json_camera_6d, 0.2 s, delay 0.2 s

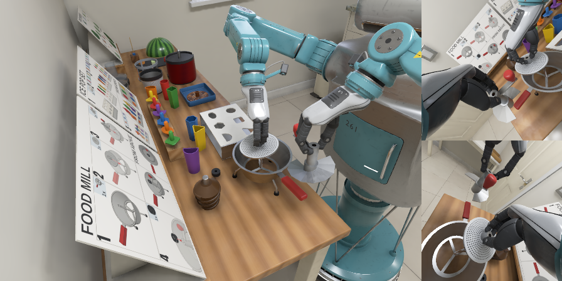R 129 -8 689, 7 78 62, -7 63 -78, 11, tips 15 34 124, 24 59 125, 6 61 125. L 224 10 552, 8 77 63, 97 -20 12, 13, tips 15 -33 125, 23 -61 125, 7 -61 126. Base. Camera 1404, -8 -77 -63
{"right": {"position": [0.129, -0.008, 0.689], "rotation": [0.995, -0.015, -0.098, -0.067, 0.626, -0.777], "gripper": 0.011, "thumb": [0.015, 0.034, 0.124], "index": [0.024, 0.059, 0.125], "middle": [0.006, 0.061, 0.125]}, "left": {"position": [0.224, 0.010, 0.552], "rotation": [-0.221, -0.603, 0.766, 0.972, -0.204, 0.120], "gripper": 0.013, "thumb": [0.015, -0.033, 0.125], "index": [0.023, -0.061, 0.125], "middle": [0.007, -0.061, 0.126]}, "base": [0.000, 0.000, 0.000]}

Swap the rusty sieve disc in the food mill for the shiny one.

{"right": {"position": [0.147, -0.024, 0.717], "rotation": [0.989, 0.021, -0.147, -0.127, 0.635, -0.762], "gripper": 0.000, "thumb": [0.016, 0.049, 0.119], "index": [0.022, 0.052, 0.122], "middle": [0.006, 0.052, 0.122]}, "left": {"position": [0.224, 0.010, 0.551], "rotation": [-0.222, -0.603, 0.767, 0.972, -0.204, 0.121], "gripper": 0.000, "thumb": [0.017, -0.053, 0.118], "index": [0.021, -0.050, 0.122], "middle": [0.006, -0.050, 0.121]}, "base": [0.000, 0.000, 0.000]}
